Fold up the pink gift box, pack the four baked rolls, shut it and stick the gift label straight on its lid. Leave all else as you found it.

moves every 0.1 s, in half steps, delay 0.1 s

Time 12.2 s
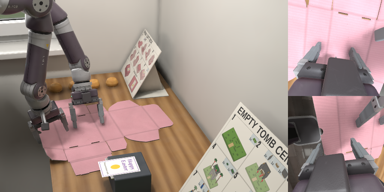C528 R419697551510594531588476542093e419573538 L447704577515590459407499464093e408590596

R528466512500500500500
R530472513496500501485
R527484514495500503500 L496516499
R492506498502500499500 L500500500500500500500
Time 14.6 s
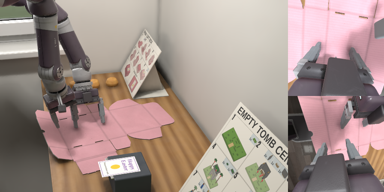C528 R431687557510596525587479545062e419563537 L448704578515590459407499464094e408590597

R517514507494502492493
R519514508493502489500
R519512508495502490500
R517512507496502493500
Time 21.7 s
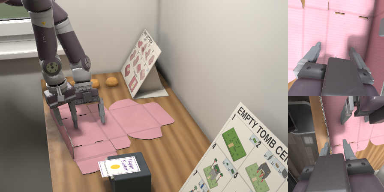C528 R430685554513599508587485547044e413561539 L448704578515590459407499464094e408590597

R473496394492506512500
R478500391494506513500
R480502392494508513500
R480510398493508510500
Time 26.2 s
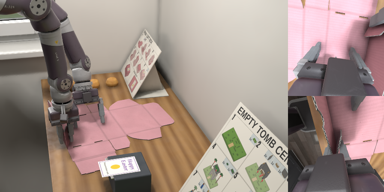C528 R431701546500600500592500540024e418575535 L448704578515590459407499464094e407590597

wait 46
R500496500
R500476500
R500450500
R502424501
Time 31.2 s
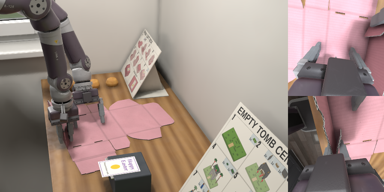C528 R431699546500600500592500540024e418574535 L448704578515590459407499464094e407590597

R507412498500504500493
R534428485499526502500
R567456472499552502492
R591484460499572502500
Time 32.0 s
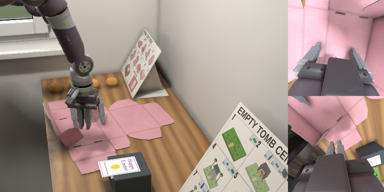C528 R452681537499600501598501481012e423562522 L448704578515590460407499464094e407590597

R577522527501586502526
R569526542504580501500
R560526545504574501527
R555526548504570501500
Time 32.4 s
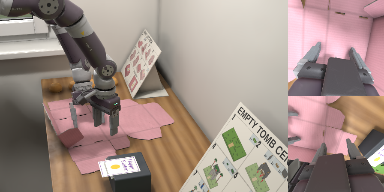C528 R468685541498600502571503429067e432572523 L448704578515590460407499464094e407590597

R551528547503566503500
R534536531502544501500
R515548513
R501554502502504499500
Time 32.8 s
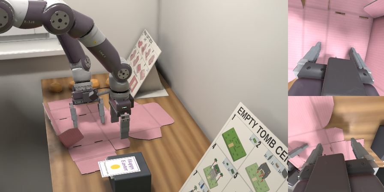C528 R477691549497600504536505407094e437583527 L448704578515590459407499464094e407590597

R500554500
R500544500
R500532500
R500520500
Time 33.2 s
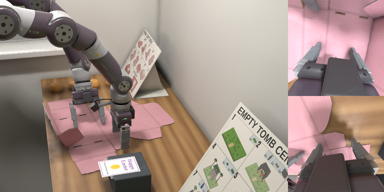C528 R478702550497600505533505406094e438593528 L448704578515590459407499464094e407590597

R500512500
R500508500
R500506500
R500506500
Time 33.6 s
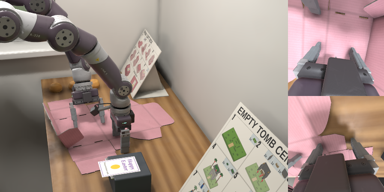C528 R478705550498600505533505406094e439595528 L448704578515590459407499464094e407590597

R500506500500500500500
hold
hold
R497502510502498501500
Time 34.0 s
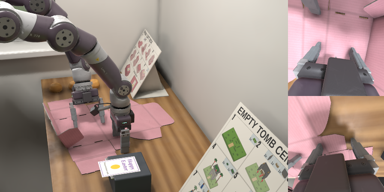C528 R478705550498600504532504406094e438595528 L448704578515590459407499464094e407590597

R493500517502496501500
R492500519
R493500517
R494500513
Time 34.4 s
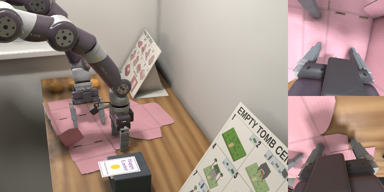C528 R477705552498600504534504406094e438595530 L448704578515590459407499464094e407590597

R496500507501500502500
R496500505497500511500
R496498505493500523500
R496496505491498529500
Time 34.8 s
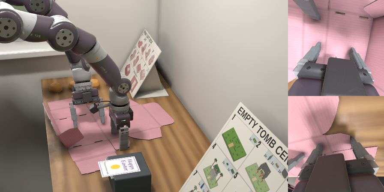C528 R477705553495600503534504406094e438597531 L448704578515590460407499464094e407590597

R496496505493498525500
R494498505496490513500
R490498505501484504500e509490511
R491498503502480499500e505478510
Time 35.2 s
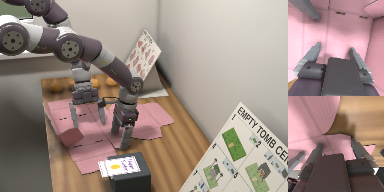C528 R476705553479598496536504407094e441605532 L448704578515590460407499464094e407590597

R491494502502480499500
R493482504510486501500
R493472508518494503500
R492462514520500502500
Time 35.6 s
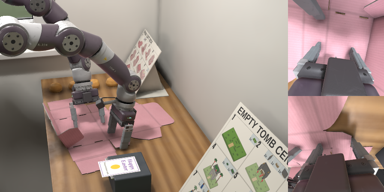C528 R475703553480598496548506412094e441600532 L448704578515590460407499464094e407590597

R490460518519500499490
R487460523512500495500
R483468528507502492483
R485476529498502485500
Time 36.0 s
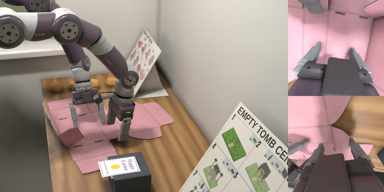C528 R474696556482598508548516414084e441589531 L448704578515590460407499464094e407590597

R487486530495502482484
R488494532499510483500
R490504534508518488486
R490512533510514495500
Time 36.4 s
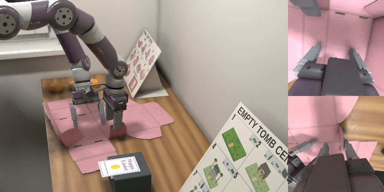C528 R471692562494600507546509412052e436582535 L448704578515590460407499464094e407590597

R489518530510504501491
R488526526509500505500
R489530524509500505500
R490534520
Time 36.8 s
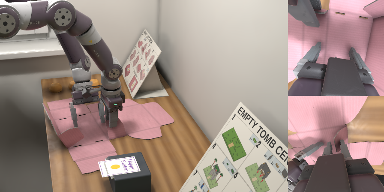C528 R469696568496599513541514410029e435584537 L448704578515590460407499464094e407590597

R493532517504500501500
R495528509
R499520504
R499512502
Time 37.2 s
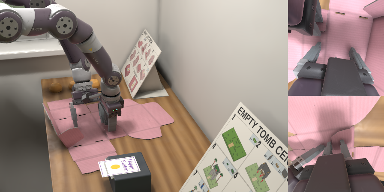C528 R467703572494599516541517410029e436591539 L448704578515590460407499464094e407590597

hold
hold
hold
R500508500
R501504498502498499503
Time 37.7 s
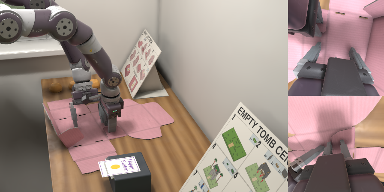C528 R467703572494599516540517410029e436591539 L448704578515590460407499464094e408590597

R502488492501498498500
R508466479496500499507
R518436460491502495500
R527422437489500495517
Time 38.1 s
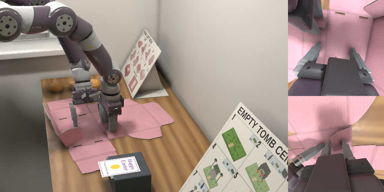C528 R468699569495599514541515410039e436588538 L448704578515590459407499464094e407590597

R537430413489500495500
R537452396489502497514
R512480389490504497500
R483500389494504500512
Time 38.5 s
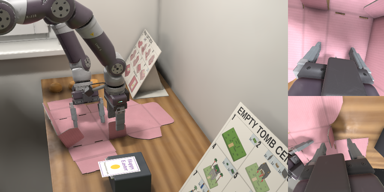C528 R475686551499600507541507409070e437575530 L448704578515590460407499464094e407590597

R460512390496506501500
R448518395498508501512
R445522398498508499500
R449524405498506499500
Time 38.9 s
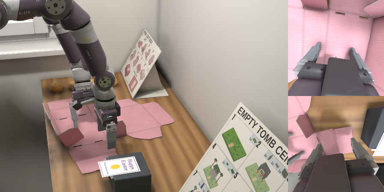C528 R466689530500600506536506407094e437569518 L448704578515590460407499464094e407590597

R466534440498504501500
R486546477
R497556497
R500554500
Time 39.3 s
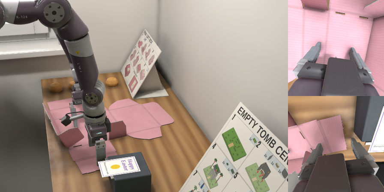C528 R461697520499600505534505406094e439572512 L448704578515590460407499464094e407590597

R500542500
R500528500
R500518500
R500510500
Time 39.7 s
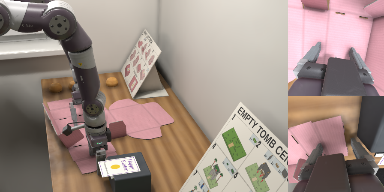C528 R461705520499600505534505406094e441581512 L448704578515590460407499464094e407590597

R500512500
R500514500
R500514500504500501500
hold
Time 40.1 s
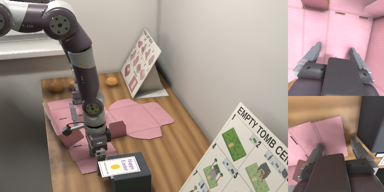C528 R461705520500600503534503406093e442581513 L448704578515590459407499464094e408590597

hold
hold
R504508514
R508504523
R506504529
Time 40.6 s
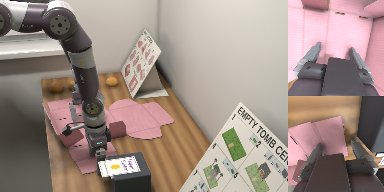C528 R461705520500600503534503406094e442581513 L448704578515590460407499464094e408590597

R503504526
R499504518
R498504514505498504500
R499502510499498516500
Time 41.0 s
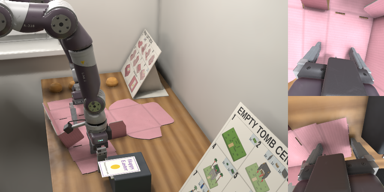C528 R461705523500600503534503406094e441581516 L448704578515590460407499464094e408590597

R500500508493498531500
R500498508490498539500
R500496508492496535500
R496498507496490522500
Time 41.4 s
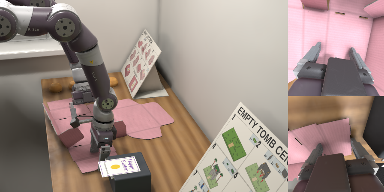C528 R461705524485599498534503406094e443585518 L448704578515590460407499464094e407590597

R494500507500482508500
R493500504504478501500
R495496503504480499500
R496486505508486500500
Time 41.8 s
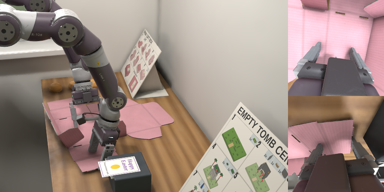C528 R460704524473596491543504410094e444588519 L448704578515590460407499464094e407590597

R497472510510494503500
R496456513513498504500
R493444517515498505496
R489434522517498505500
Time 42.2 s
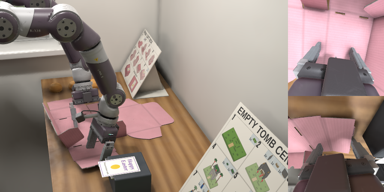C528 R459700524472596495548509413094e443583518 L448704578515591460407499464094e407590597

R488430526519498506489
R486432527520498502500
R485436529519500499486
R484444533514502496500
